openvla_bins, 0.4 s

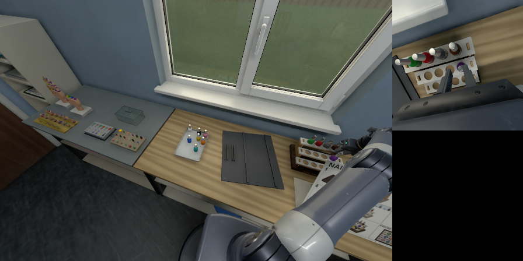R 780 113 760, 12 38 92, 94 26 -23, 28. Base. Camera 810, 0 -66 -75

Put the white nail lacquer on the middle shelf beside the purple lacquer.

63 101 136 128 122 121 65 128 128 128
